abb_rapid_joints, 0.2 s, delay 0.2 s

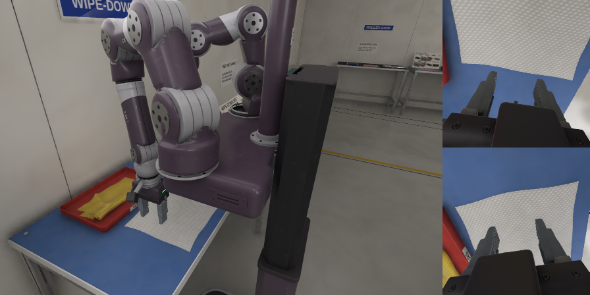R joints -30 4 90 85 10 2 110, 242 -83 83, 0 0 -100, -100 1 0, 60. L joints -23 27 61 107 0 -15 -68, 242 112 82, 1 0 -100, -100 1 -1, 60. Torso joints 890. Base. Camera -183 567 608, 36 -82 -44, -91 -42 2
T_ROB_R: MoveAbsJ [-29.7,4.0,89.8,84.6,10.1,1.6,109.9], vmax, fine, tool0;
T_ROB_R: g_MoveTo 59.6;
T_ROB_L: MoveAbsJ [-22.9,26.6,61.2,107.0,0.1,-15.3,-67.5], vmax, fine, tool0;
T_ROB_L: g_MoveTo 59.8;
Set_torso [889.5];
Set_base [0.0,0.0,0.0];

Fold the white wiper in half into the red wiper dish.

T_ROB_R: MoveAbsJ [-27.6,17.8,94.6,71.2,2.0,-4.0,115.1], vmax, fine, tool0;
T_ROB_L: MoveAbsJ [-27.2,39.2,64.3,95.6,0.2,-19.6,-62.7], vmax, fine, tool0;
